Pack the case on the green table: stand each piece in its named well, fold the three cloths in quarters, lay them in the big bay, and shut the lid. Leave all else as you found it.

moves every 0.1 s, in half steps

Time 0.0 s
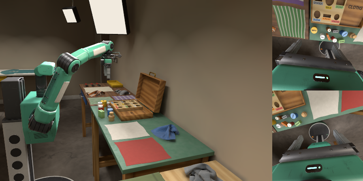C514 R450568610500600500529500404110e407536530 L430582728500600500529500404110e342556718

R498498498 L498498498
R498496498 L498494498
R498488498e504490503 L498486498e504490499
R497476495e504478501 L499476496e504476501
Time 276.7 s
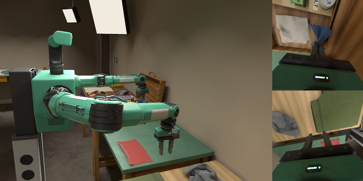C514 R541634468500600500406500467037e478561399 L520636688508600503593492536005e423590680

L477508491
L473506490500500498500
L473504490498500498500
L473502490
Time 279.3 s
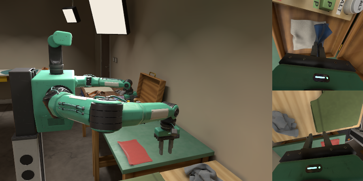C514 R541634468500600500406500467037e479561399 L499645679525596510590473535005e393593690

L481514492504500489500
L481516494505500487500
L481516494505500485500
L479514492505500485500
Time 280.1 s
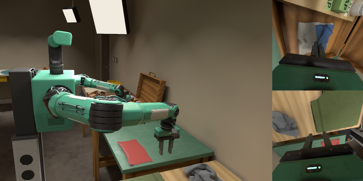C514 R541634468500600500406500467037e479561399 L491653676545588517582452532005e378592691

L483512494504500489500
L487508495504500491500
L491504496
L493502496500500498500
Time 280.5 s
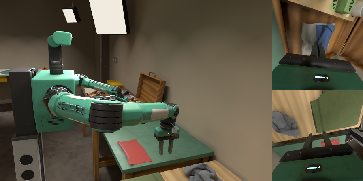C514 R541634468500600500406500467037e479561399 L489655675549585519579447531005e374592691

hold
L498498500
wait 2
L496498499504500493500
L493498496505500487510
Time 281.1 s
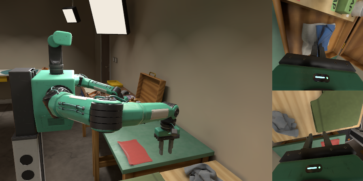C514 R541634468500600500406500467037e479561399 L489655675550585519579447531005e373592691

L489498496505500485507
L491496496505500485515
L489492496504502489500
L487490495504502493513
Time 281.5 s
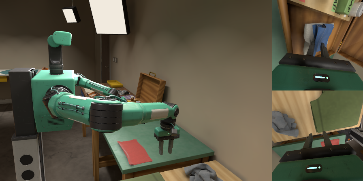C514 R541634468500600500406500467037e479561399 L487654674559577522572437528022e368590691

L481484492
L475482491
L473478490499500504500
L471474490496498509504
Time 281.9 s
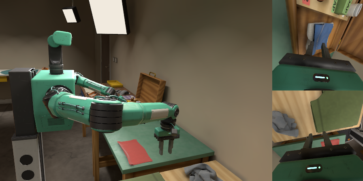C514 R541634468500600500406500467037e479561399 L482651673560577523572436527028e364587691

L475464491492498517500
L481458492491500523504
L487450493490500527500
L495446497488500528504
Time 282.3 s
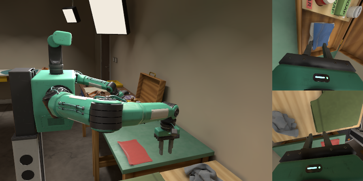C514 R541634468500600500406500467037e479561399 L478642671547586518581450531036e365585691

L500442500487500532500
L504444501487500532500
L504452499488500530500e563504501
L502464498490500527500e557500499
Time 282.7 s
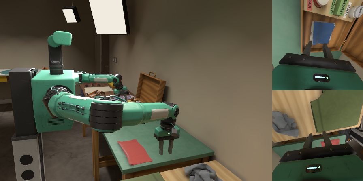C514 R541634468500600500406500467037e479561399 L479631671526596510590472535040e375586692

L500478500494500517500
hold
hold
hold
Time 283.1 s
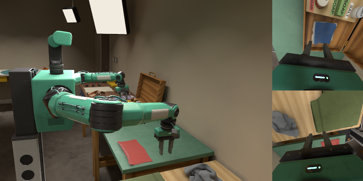C514 R541634468500600500406500467037e479561399 L479629671518598507592480535040e379586692

L500498490500504500530
L503500476500508502500
L505500456502514502500
L505500436501522504500
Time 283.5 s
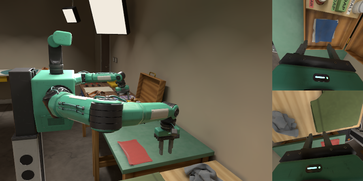C514 R541634468500600500406500467037e479561399 L480629667518598506594481530070e382587692

L507500418501528506500
L509502408500532508500
L509502406500532508500e566510489
L509502406498532508500
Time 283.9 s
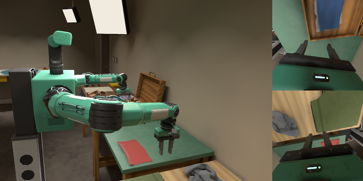C514 R541634468500600500406500467037e479561399 L482630648513599503599486508070e393589690

L509502406500532508500
L509502406501532506500
L509502406499532506500
L507502405498532508500
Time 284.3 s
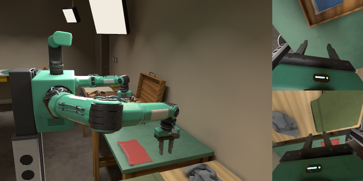C514 R541634468500600500406500467037e479561399 L484630628508600501598492484070e409593685

L507502407500532508500
L508502410500532508500e577506463
L509504408500532508500e578504457
L509506408501532506534
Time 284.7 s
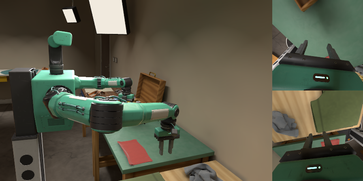C514 R541634468500600500406500467037e479561399 L486631608502600500592498461070e426594677

L511508404499530504500
L513508405500528502500
L513510405500526500500
L513512405498526500500
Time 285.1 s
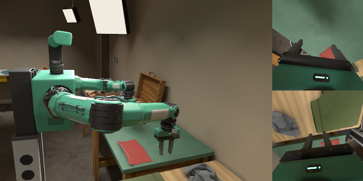C514 R541634468500600500406500467037e479561399 L489633590500600501583501444104e442597665

L513514407498526500500
L513514407498526498500e559504430
L513514407500526498500
L515514407500526500500
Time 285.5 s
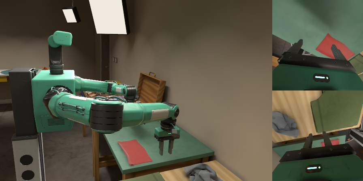C514 R541634468500600500406500467037e479561399 L493637567500600501569500427104e455598650

L515514405498526500500
L513514407498526500500
L513514405498528500500
L513516407498526498500
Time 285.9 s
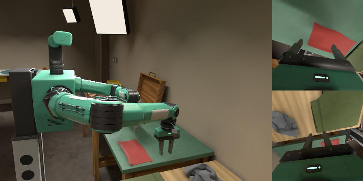C514 R541634468500600500406500467037e479561399 L497640547500600500553500415104e465600632

L513520415500524498500e531498420
L511524427500522500500
L509526445498518500500
L506528460498512498500
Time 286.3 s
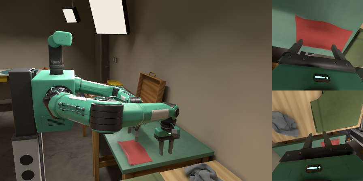C514 R541634468500600501406500467037e479561399 L500646530499600500538501408104e470601617

L503520476498508498500
L501512486
L499506496500502500500
L498500500
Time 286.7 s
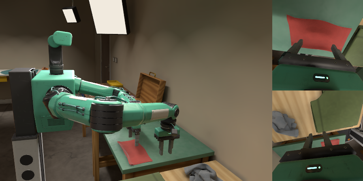C514 R541634468500600500406500467037e479561399 L501649527500600500535500406104e470602614

hold
hold
L500506500
L500516500
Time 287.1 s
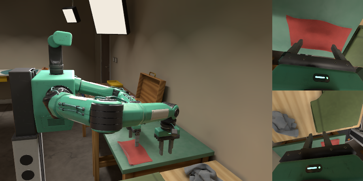C514 R541634468500600501406500467037e479561399 L502650526500600500534500406104e470603613

L502526498
L503532496
L503536495
L503534496
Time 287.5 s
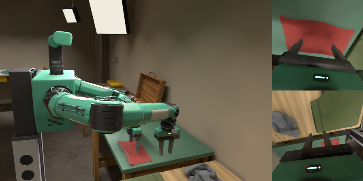C514 R541634468500600501406500467037e479561399 L503658525500600500535500406104e469606612

L500532500
L498528502
L500520502
L498510502
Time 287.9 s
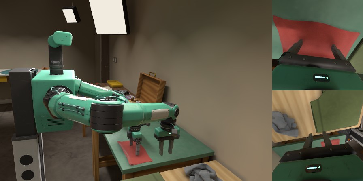C514 R541634468500600501406500467037e479561399 L503663525500600500534500406104e469609611

L498504502
hold
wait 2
L496500499
L496502499
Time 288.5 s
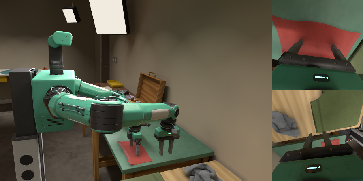C514 R541634468500600501406500467037e479561399 L503664525500600500534500406104e468610611

L498504502
L498506502
L498504502500500500492
L498504502
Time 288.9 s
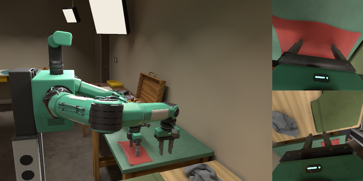C514 R541634468500600501406500467037e479561399 L503665525500600500534500406099e468610611

hold
hold
L497506504
hold
L498504502
hold
hold
L497506504
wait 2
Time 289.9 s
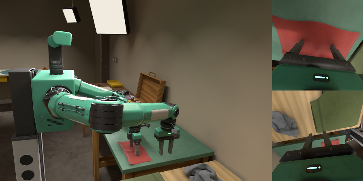C514 R541634468500600501406500467037e479561399 L503665525500600500534500406097e468610611

L498504502
hold
hold
L497506504
hold
hold
L498504502
hold
hold
L497506504
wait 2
L498504502
hold
L498506502
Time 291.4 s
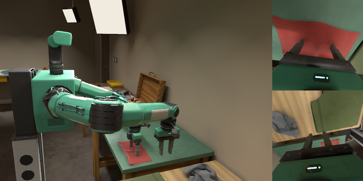C514 R541634468500600501406500467037e479561399 L503665525500600500534500406096e468610611

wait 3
L497504504
hold
L498506502
hold
hold
L498504502
hold
hold
L497506504
hold
hold
L498504502
hold
L498506502
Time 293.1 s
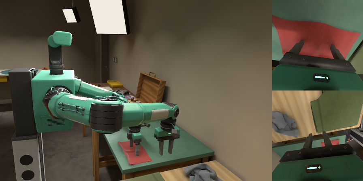C514 R541634468500600501406500467037e479561399 L503665525500600500534500406097e468610611

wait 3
L497504504
hold
hold
L498506502500498500490
L498506502500500500490
L498506502500500500490
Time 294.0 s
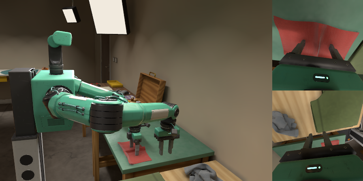C514 R541634468500600500406500467037e479561399 L503665525500600500535500406087e468611611

hold
L498504502500500500490
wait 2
L497506504
hold
L498504502
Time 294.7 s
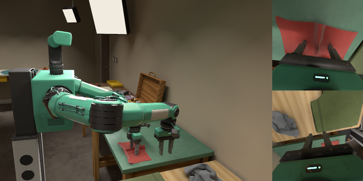C514 R541634468500600501406500467037e479561399 L503665525500600500535500406077e468611611

hold
L498506502
L498506502500500500490
L498504502
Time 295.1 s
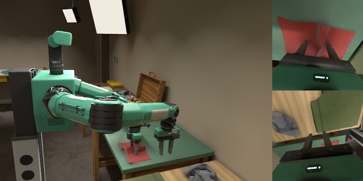C514 R541634468500600501406500467037e479561399 L503665525500600500535500406068e468611611

hold
hold
L498506502500500500490
hold
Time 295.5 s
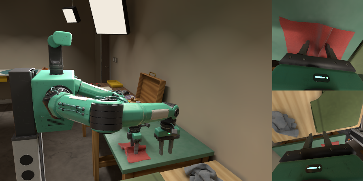C514 R541634468500600501406500467037e479561399 L503665525500600500535500406058e468611611

L497504504
hold
L498504502500500500490
L498506502
hold
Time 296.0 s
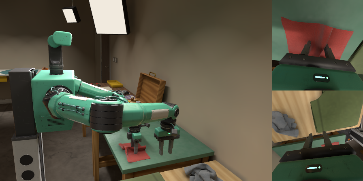C514 R541634468500600501406500467037e479561399 L503665525500600500535500406048e468611611

L498504502
L498504502500500500490
L498504502500500500490
hold
L497506504
